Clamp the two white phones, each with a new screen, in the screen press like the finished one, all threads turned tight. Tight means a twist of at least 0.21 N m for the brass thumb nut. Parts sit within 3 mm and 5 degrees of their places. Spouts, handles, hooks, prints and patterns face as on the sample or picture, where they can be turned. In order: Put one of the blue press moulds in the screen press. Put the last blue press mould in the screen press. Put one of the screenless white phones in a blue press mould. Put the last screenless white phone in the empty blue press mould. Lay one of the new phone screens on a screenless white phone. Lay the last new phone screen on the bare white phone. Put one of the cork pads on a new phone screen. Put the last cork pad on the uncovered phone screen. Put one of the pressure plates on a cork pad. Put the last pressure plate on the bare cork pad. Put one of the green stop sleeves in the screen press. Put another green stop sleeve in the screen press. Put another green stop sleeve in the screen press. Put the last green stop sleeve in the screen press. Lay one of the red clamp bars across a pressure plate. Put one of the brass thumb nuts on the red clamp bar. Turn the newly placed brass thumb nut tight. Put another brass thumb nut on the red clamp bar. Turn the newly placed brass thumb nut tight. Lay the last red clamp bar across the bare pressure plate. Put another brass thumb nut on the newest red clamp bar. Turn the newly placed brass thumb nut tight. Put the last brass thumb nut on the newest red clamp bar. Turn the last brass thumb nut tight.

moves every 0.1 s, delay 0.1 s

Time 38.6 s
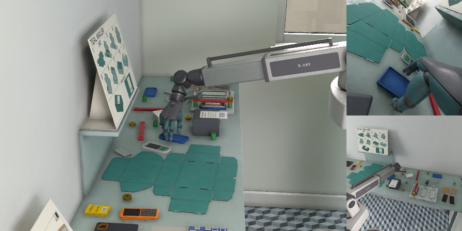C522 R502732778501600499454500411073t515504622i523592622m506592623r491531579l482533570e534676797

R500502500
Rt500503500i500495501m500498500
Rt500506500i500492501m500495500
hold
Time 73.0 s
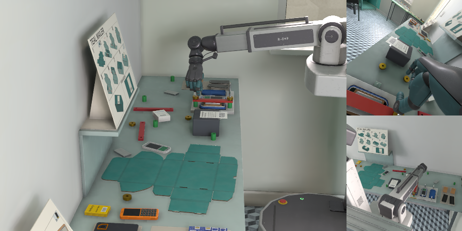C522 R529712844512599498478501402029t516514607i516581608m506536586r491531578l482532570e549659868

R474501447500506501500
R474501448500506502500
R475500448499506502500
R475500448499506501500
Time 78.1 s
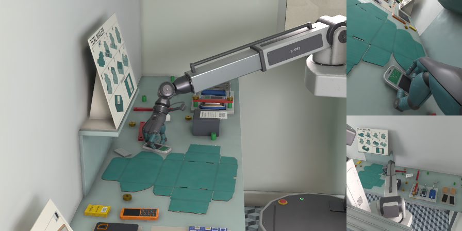C522 R486736755506600497448500414021t517519606i516577605m506534579r491529572l482531564e517680790

Rt500509498m500499496r500500496
Ri501490497r500500496l501500498
Rt500510497i501489496m501500497l501500498
Rt501511497i502488496m501500497r500500496l501500498
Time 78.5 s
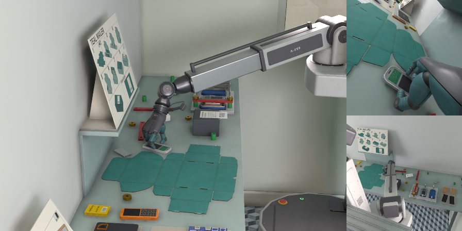C522 R486735755506600497448500414021t516519606i516577605m506533575r492529568l483531560e517680790

R499498500
R499490500m500500497r500500496l501500498
R500479501500503500500
R501463503500512500500
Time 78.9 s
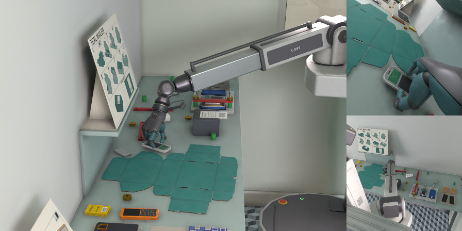C522 R486732755506600497447501415021t517519607i517577605m507533571r492529565l483531557e518676790

R502451506500522500500
R505447513500530500500
R508450520500534501500
R511457528500536501500
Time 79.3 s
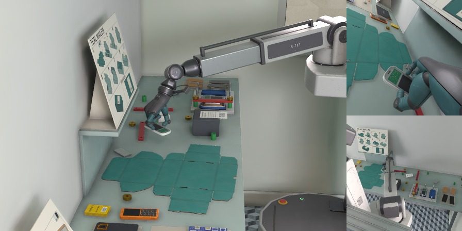C522 R487714758505600495423501437021t517519607i517577605m507533571r492529565l483531557e526663789

R514466535500536500500
R516476539500536500500
R517485541501536500500
R517492542501536500500
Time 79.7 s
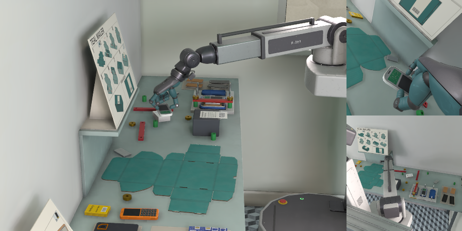C522 R494701772501600492401500483021t517519607i517577605m507533571r492529565l483531557e541650793

R516496542501537500500
R516499542501537500500
R517500542501536500500
R517500543501536500500t500512497m500500499r500500498
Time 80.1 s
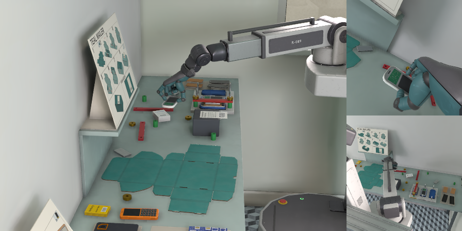C522 R501699789497600492406500535021t517519607i517577605m507533571r492529565l483531557e552648795

R517500543501537499500
R517501543501537499500
R517501545501537499500
R518501547501536499500
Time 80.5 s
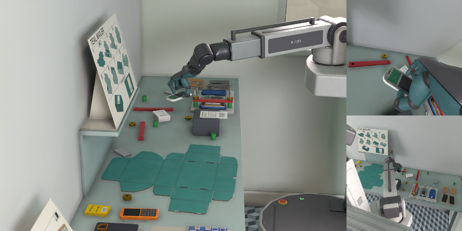C522 R509699809493600495441500581021t516519607i517577605m507533570r492529564l483531557e555648799

R519500549501536499500
R521500551501536498500
R521501553501534498500
R521501555501529499500
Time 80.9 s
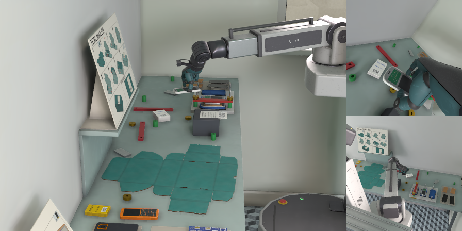C522 R517699826492600498482500598021t516519607i517577605m507533570r492529564l483531557e554648806

R522501556501522499500
R523500556500513499500
R522501556
R522501556
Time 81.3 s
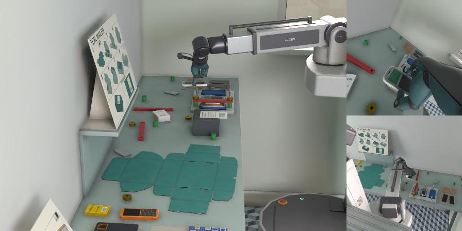C522 R527699852492600500509501600021t516519607i517577605m507533570r492529564l483531557e557648827

R522501556
R522500556
R523500556
R523501555
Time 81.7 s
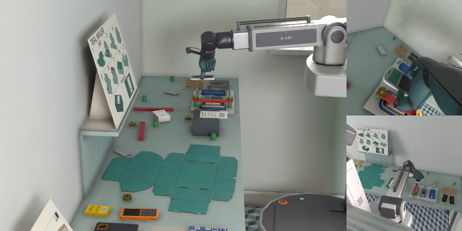C522 R535699872492600500509501600021t516519607i517577605m507533570r492529564l483531557e564647841

R522503555501500499500
R521508555
R521514553
R520525548
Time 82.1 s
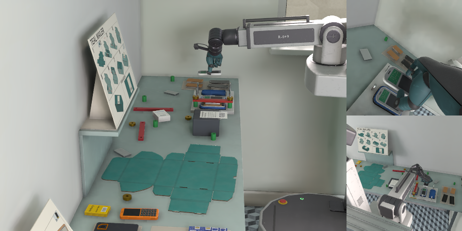C522 R545701894492600500509500600021t516519607i517577605m507533570r492529564l483531557e573648858

R517535541
R512544530
R507547520
R503539510
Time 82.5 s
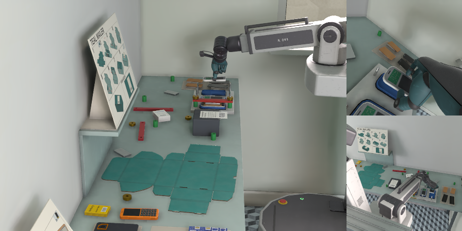C522 R551716909492600501509500600021t516519607i517577605m507533570r492529564l483531557e579659872

R501527504
R500514501
hold
hold
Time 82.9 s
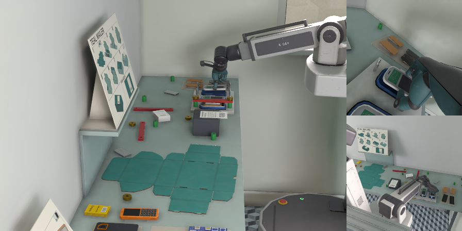C522 R552726911493600501509500600021t516519607i517577605m507533570r492529564l483531557e579669874

hold
hold
hold
R499500500
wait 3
R499501500
R498504500500500502500t500511496i502488495
R498505500500500503500
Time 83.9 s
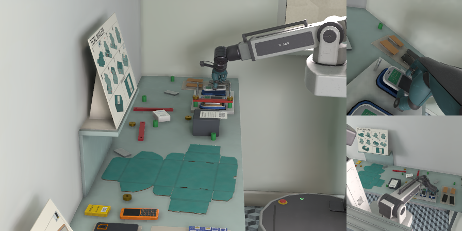C522 R552726910492600501509500600021t516519607i517577605m507533570r492529564l483531557e579670873

R498505500500499503500
R498505500500499503500
R498506500
R498506500500500501500
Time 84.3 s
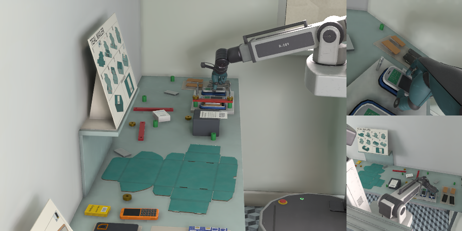C522 R551728910488599501508500600020t516519607i517577605m507533570r492529564l483531557e580671873

R499505500
R500505501
R500504501
Rt499509498i501490497
